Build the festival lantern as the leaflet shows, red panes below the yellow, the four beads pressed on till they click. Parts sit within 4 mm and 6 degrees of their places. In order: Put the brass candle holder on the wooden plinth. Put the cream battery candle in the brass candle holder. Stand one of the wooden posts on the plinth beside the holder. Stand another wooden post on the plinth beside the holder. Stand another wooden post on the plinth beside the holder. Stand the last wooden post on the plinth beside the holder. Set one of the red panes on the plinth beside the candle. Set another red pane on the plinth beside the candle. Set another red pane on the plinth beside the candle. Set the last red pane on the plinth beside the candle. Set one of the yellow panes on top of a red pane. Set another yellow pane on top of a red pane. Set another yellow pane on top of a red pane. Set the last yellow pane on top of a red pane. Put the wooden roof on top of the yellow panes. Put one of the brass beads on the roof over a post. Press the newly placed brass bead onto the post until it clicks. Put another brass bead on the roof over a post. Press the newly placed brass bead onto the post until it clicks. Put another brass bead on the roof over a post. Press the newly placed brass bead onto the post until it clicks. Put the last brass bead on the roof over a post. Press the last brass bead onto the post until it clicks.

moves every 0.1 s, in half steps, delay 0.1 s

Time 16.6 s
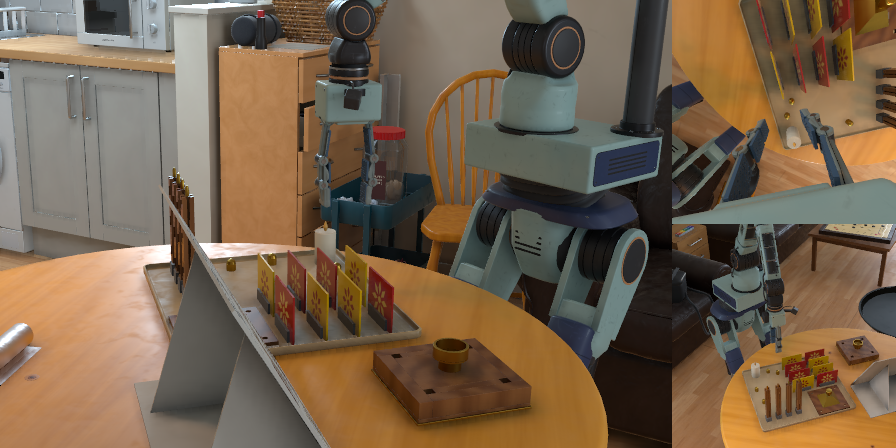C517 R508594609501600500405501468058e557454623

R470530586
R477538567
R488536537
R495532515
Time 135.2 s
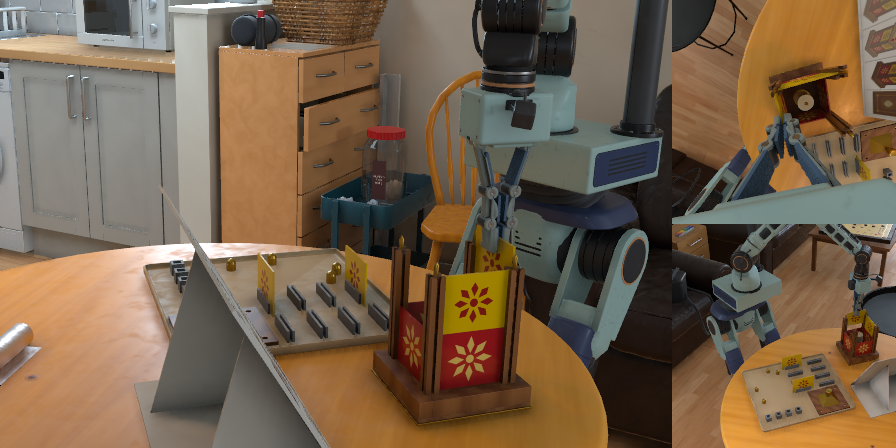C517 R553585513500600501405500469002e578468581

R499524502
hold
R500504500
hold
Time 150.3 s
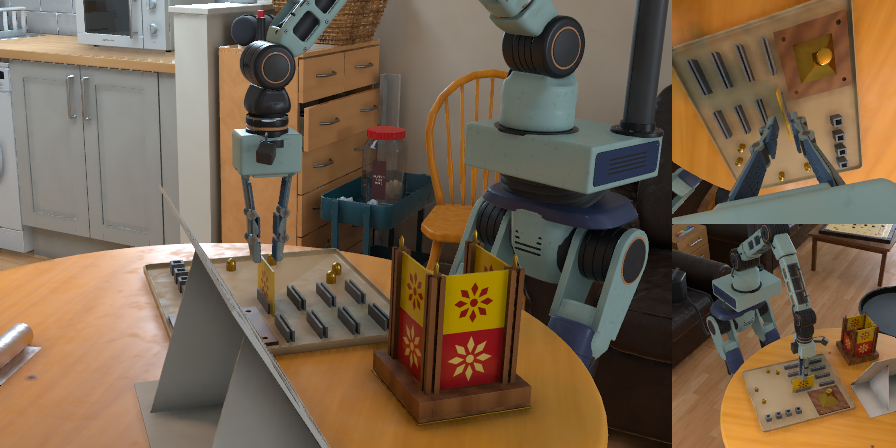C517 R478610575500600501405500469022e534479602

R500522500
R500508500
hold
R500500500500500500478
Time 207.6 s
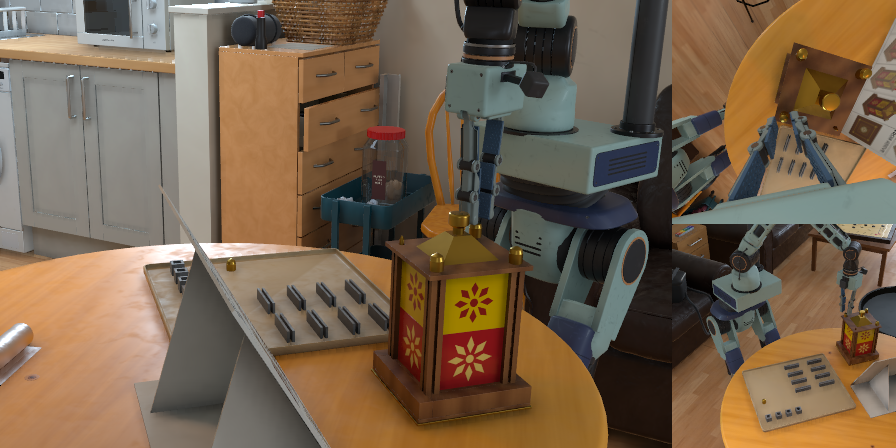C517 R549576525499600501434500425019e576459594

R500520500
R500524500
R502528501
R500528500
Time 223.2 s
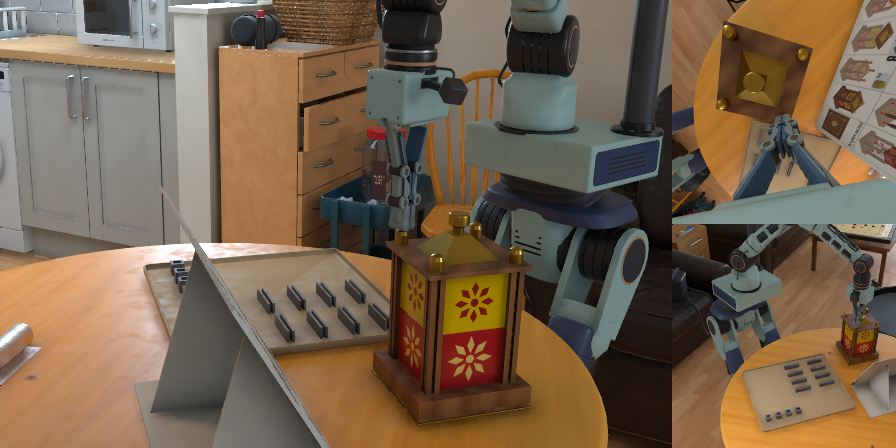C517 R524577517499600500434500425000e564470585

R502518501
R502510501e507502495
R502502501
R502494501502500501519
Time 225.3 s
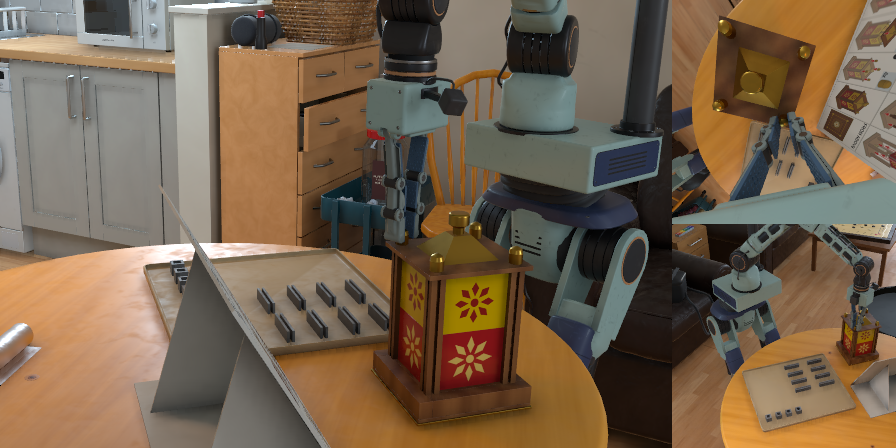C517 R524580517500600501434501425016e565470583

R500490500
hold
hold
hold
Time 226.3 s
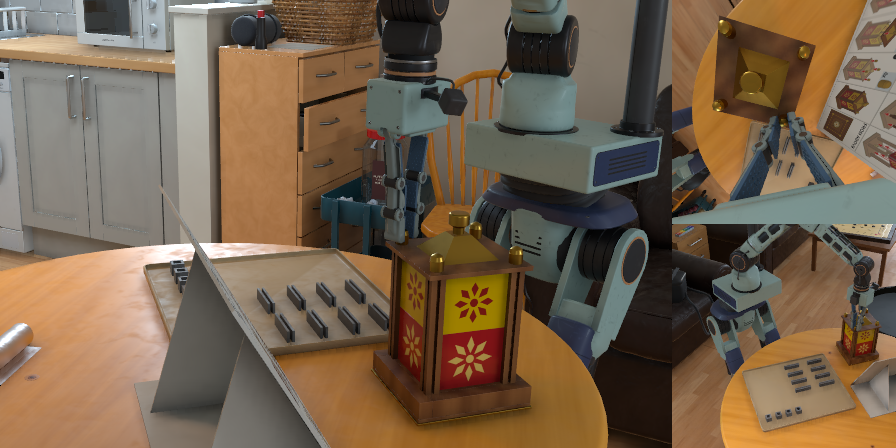C517 R524580517500600501434501425022e565470583

hold
hold
hold
R500482500
R500458500
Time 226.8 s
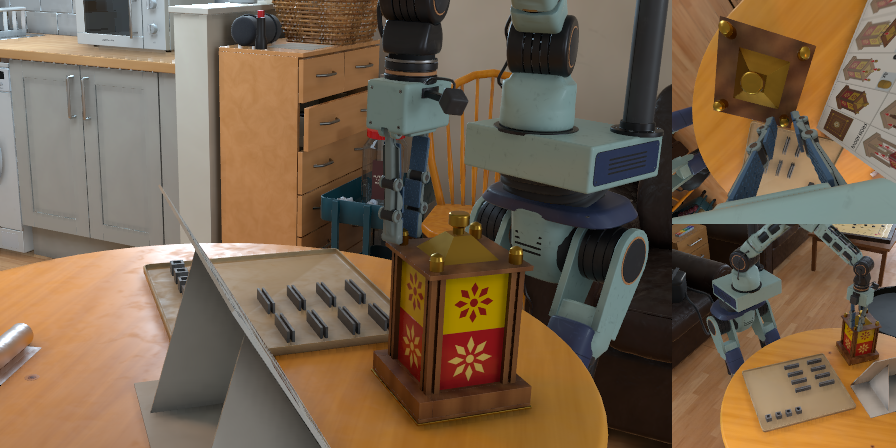C517 R525580517500600501434501425028e565470584

R502432505
R509420513
R519424532
R532436552501500498540
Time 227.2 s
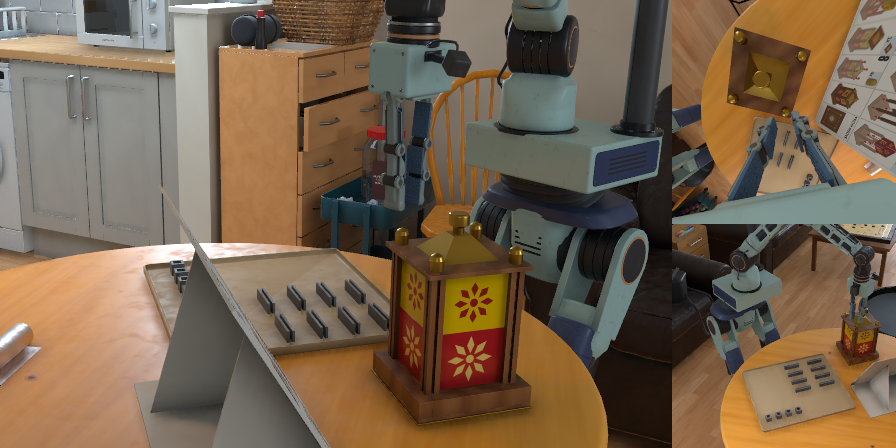C517 R526565519499600501434500425028e569463591

R539450565501500498540
R540458567500500500540
R534472556500500500540
R523482539503500499540
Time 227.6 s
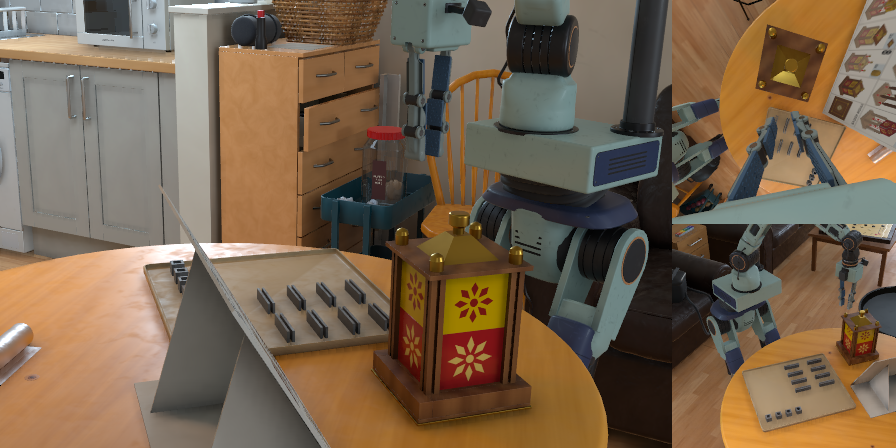C517 R534554533499600500434499425028e576453605

R511492519503500499540
R504498506503500499533
hold
hold
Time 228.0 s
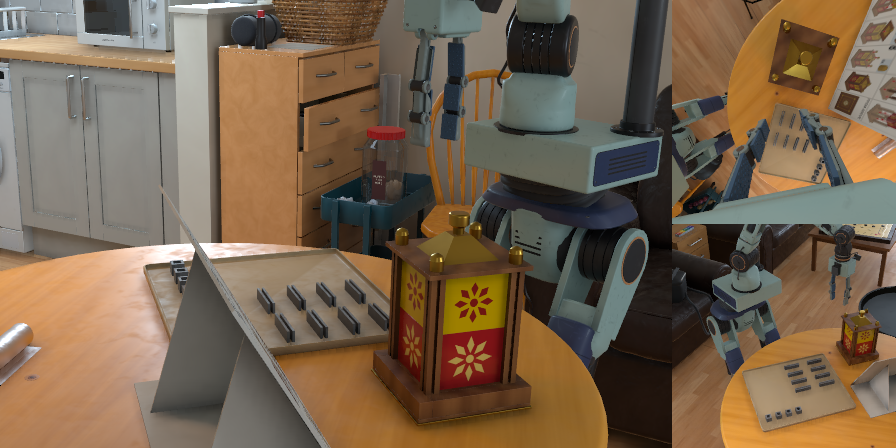C517 R536553537499600501434500425069e577452607

hold
hold
hold
hold
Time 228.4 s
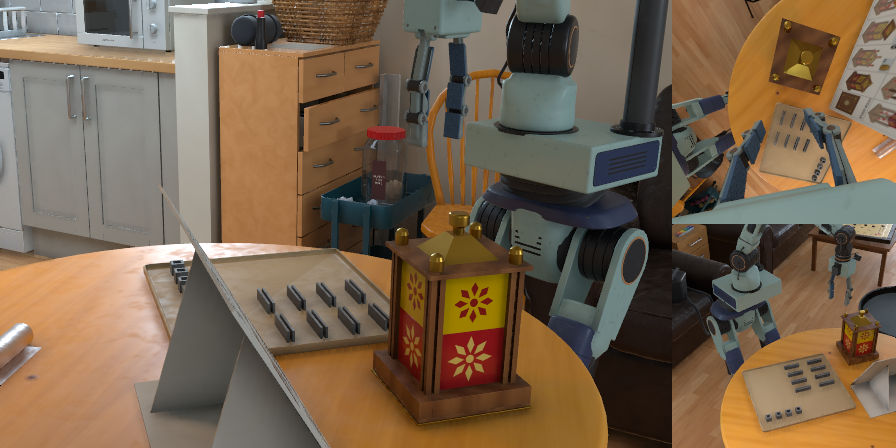C517 R536553537499600501434501425070e577452607

hold
hold
hold
hold
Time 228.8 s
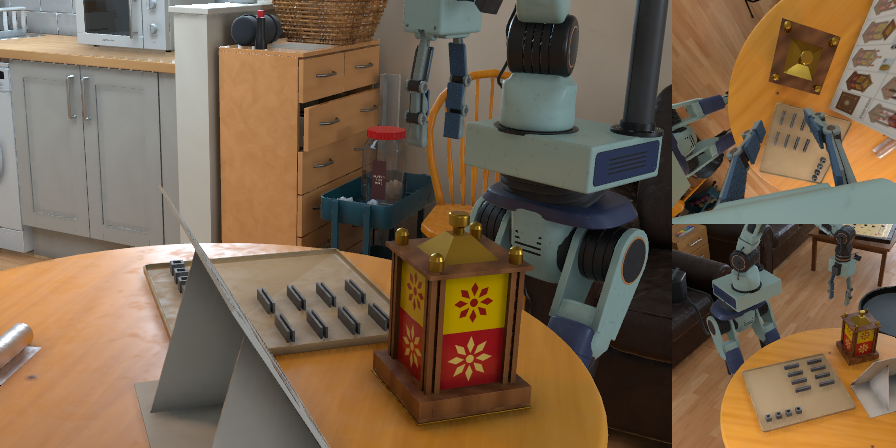C517 R536553537500600501434501425070e577452607

done
